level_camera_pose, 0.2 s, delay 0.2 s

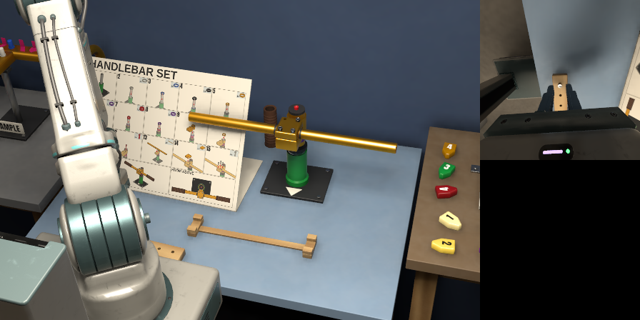R -330 1021 1064, 0 100 1, 30 -1 95, 23. Base. Camera 1860, -4 63 78, 100 6 0
R417755516500600501530499595023 B500500500

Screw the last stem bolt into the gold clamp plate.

R418757516
